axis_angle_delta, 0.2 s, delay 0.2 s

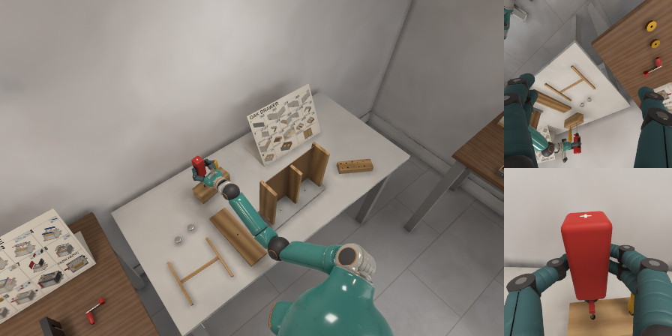R 821 -289 227, 97 -16 -20, -16 -99 0, 35, tips 0 -26 144, 12 26 147, -12 26 146. L 419 335 336, 28 -23 -93, 81 58 10, 126, tips 0 75 146, 12 -74 146, -12 -74 146. Base. Camera 74 257 1403, 37 -47 -80, -79 -61 -2

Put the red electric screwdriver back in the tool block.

right position: 0.0 0.0 -2.3; rotation: 0.58 -0.81 -0.07 0.1; gripper: 2.0; thumb: 0.0 4.2 -2.3; index: 0.0 -3.7 -1.7; middle: 0.0 -3.6 -1.5
left position: 0.0 0.0 0.0; thumb: 0.0 0.0 0.0; index: 0.0 0.0 0.0; middle: 0.0 -0.1 0.0
base: 0.0 0.0 0.0
